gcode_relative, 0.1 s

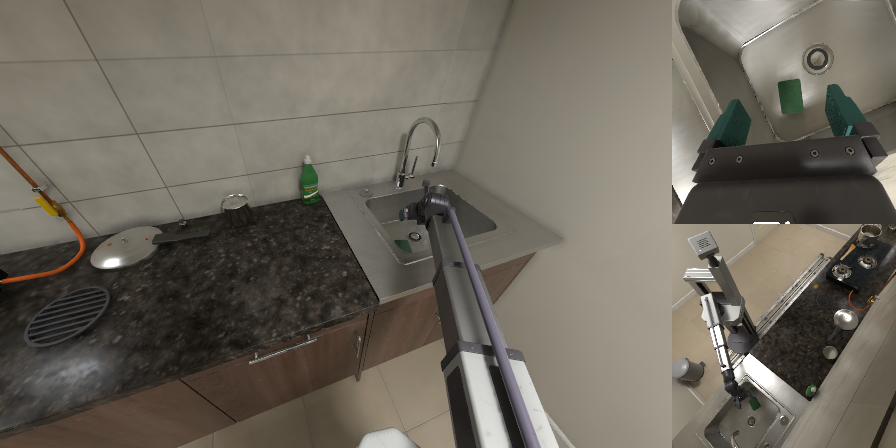R 789 376 971, 51 39 -77, 61 -79 0, 94. Base. Camera 25 219 1532, 63 44 -64, 57 -82 0

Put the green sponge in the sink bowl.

M2
